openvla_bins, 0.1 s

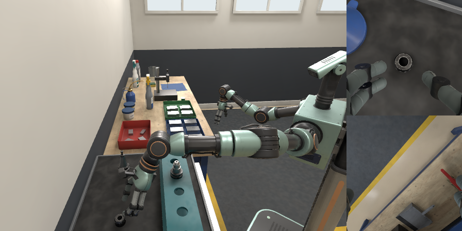R 375 25 1646, 0 90 44, -64 34 -69, 126, tips 0 -75 146, 12 74 147, -12 74 147. L -149 289 687, -46 86 22, -38 -41 83, 45, tips 0 32 145, 12 -31 147, -12 -31 147. Camera 1594, 0 -90 -44

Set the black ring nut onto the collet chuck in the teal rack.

128 128 128 128 128 128 255 128 128 128 128 128 128 128 128 128 126 132 129 128 128 128 92 128 128 128 128 128 128 128 128 128
